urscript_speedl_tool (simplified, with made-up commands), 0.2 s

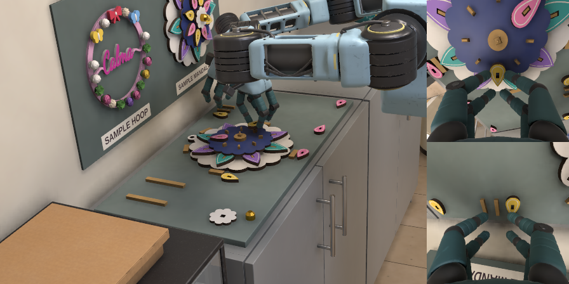R -45 683 1680, -21 93 32, -52 17 -83, 30, tips 18 -23 131, 19 23 131, -19 23 131, -19 -23 131. L 56 675 1499, 9 99 8, -64 0 77, 20, tips 18 18 131, 19 -19 131, -19 -11 130, -19 11 130. Base. Camera 747, -4 44 90, 100 9 0

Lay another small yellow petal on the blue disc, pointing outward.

right: speedl(in_tool([0.000, 0.003, -0.001, 0.00, 0.00, 0.00]), a=5)
right: rq_move(187)
right: set_thumb([0.000, 0.000, 0.000])
right: set_index([0.000, 0.000, 0.000])
right: set_middle([0.000, 0.000, 0.000])
right: set_ring([0.000, 0.000, 0.000])
left: speedl(in_tool([0.002, -0.001, 0.001, 0.00, 0.00, 0.00]), a=5)
left: rq_move(243)
left: set_thumb([0.000, 0.000, 0.000])
left: set_index([0.000, 0.000, 0.000])
left: set_middle([0.000, 0.000, 0.000])
left: set_ring([0.000, 0.000, 0.000])
set_base([0.000, 0.000, 0.00])
